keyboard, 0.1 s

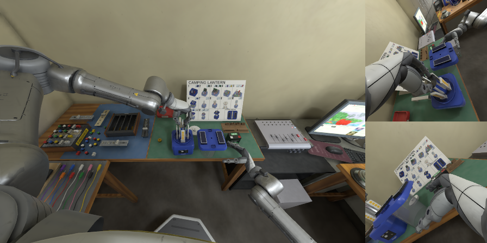R 250 611 354, -89 20 42, 43 1 90, 104, tips 9 -11 133, 25 111 135, 7 113 135, -11 113 132. L -2 456 433, -2 100 0, -95 -2 -32, 19, tips 16 -33 134, 25 -69 135, 6 -68 135, -11 -43 71. Base. Head 8 46. Camera 684, 0 72 69, 100 0 0

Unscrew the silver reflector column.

R> x1 L> w1 e7
